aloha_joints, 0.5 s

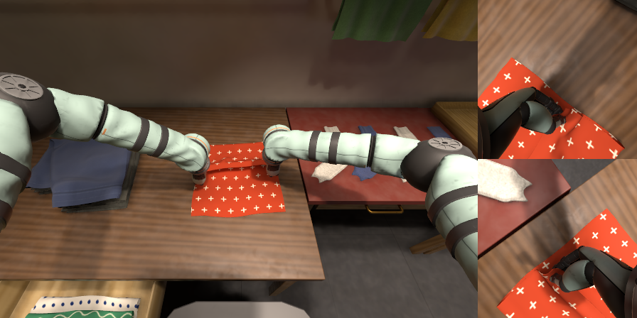R joints 79 38 -84 83 84 -75 -94, 595 -105 788, 81 7 -59, -58 -5 -81, 0, tips 13 42 102, 18 46 105, 5 42 104. L joints 102 38 -120 93 86 -48 -82, 564 123 788, 81 -3 -58, 58 -3 81, 0, tips 14 -40 102, 18 -45 104, 6 -43 103. Torso joints 215. Base. Head 0 41. Camera 161 0 1332, 63 0 -77, 0 -100 0
[1.784, 0.657, -2.087, 1.621, 1.509, -0.838, -1.432, 0.00, 0.014, -0.040, 0.102, 0.018, -0.045, 0.104, 0.006, -0.043, 0.103, 1.383, 0.663, -1.468, 1.453, 1.465, -1.300, -1.649, 0.00, 0.013, 0.042, 0.102, 0.018, 0.046, 0.105, 0.005, 0.042, 0.104, 0.215, 0.000, 0.000, 0.000, 0.001, 0.722]

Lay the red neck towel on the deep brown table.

[1.787, 0.664, -2.091, 1.645, 1.490, -0.843, -1.399, 0.00, 0.018, -0.067, 0.085, 0.016, -0.025, 0.093, 0.004, -0.036, 0.099, 1.381, 0.677, -1.472, 1.486, 1.457, -1.307, -1.623, 0.00, 0.017, 0.067, 0.085, 0.016, 0.023, 0.093, 0.005, 0.034, 0.099, 0.215, 0.000, 0.000, 0.000, 0.001, 0.722]
